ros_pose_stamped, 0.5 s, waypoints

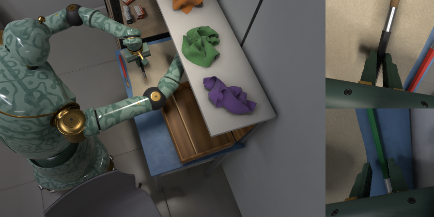R 775 -244 40, 29 14 -95, 91 -34 23, 28. L 564 -112 43, 10 -5 -99, -90 43 -11, 12. Base. Camera 156 -701 1144, 27 29 -92, 73 -68 0
right_pose: {position: {x: 0.7749, y: -0.2444, z: 0.0397}, orientation: {x: 0.802, y: 0.573, z: 0.163, w: 0.029}}
right_gripper: {position: 0.0280}
left_pose: {position: {x: 0.5639, y: -0.1116, z: 0.0431}, orientation: {x: -0.531, y: 0.846, z: -0.045, w: 0.028}}
left_gripper: {position: 0.0115}
base: {forward: 0.0000, left: 0.0000, turn_left: 0.000}

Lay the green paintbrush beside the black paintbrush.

right_pose: {position: {x: 0.7827, y: -0.2453, z: 0.0404}, orientation: {x: 0.803, y: 0.572, z: 0.165, w: 0.030}}
left_pose: {position: {x: 0.5679, y: -0.1154, z: 0.0402}, orientation: {x: -0.532, y: 0.845, z: -0.048, w: 0.030}}
left_gripper: {position: 0.0000}
base: {forward: 0.0000, left: 0.0000, turn_left: 0.001}
